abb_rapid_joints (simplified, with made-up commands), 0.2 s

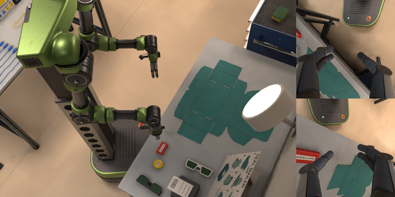R joints 1 -19 102 -12 -82 -90, 325 -185 95, 0 47 -88, 0 88 47, 60, tips 0 -39 146, 12 38 147, -12 38 147. L joints 1 -19 101 -12 -82 -89, 326 181 94, 0 -47 -88, 0 88 -47, 59, tips 0 39 146, 12 -38 147, -12 -38 147. Torso joints 831. Base. Camera 461 -990 1832, -9 49 -86, 99 -3 -12
T_ROB_R: MoveAbsJ [1.3,-19.3,101.8,-12.2,-82.4,-89.7], v10, fine, tool0;
T_ROB_R: g_MoveTo 59.7;
T_ROB_R: Set_thumb [0.0,-39.3,145.7];
T_ROB_R: Set_index [11.5,37.5,146.7];
T_ROB_R: Set_middle [-11.5,37.5,146.7];
T_ROB_L: MoveAbsJ [0.8,-19.1,101.5,-11.9,-82.3,-89.4], v10, fine, tool0;
T_ROB_L: g_MoveTo 59.5;
T_ROB_L: Set_thumb [0.0,38.9,145.7];
T_ROB_L: Set_index [11.5,-37.7,146.6];
T_ROB_L: Set_middle [-11.5,-37.7,146.6];
Set_torso [831.4];
Set_base [0.0,0.0,0.0];

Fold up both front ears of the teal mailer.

T_ROB_R: MoveAbsJ [1.3,-19.2,101.6,-12.2,-82.4,-89.7], v150, fine, tool0;
T_ROB_R: g_MoveTo 59.6;
T_ROB_R: Set_thumb [0.0,-39.1,145.0];
T_ROB_R: Set_index [11.5,37.4,147.2];
T_ROB_R: Set_middle [-11.5,37.4,147.2];
T_ROB_L: MoveAbsJ [0.8,-19.1,101.5,-11.9,-82.4,-89.4], v300, fine, tool0;
T_ROB_L: g_MoveTo 59.7;
T_ROB_L: Set_thumb [0.0,39.6,145.9];
T_ROB_L: Set_index [11.5,-37.6,146.9];
T_ROB_L: Set_middle [-11.5,-37.6,146.9];
Set_base [29.7,44.9,-4.5];
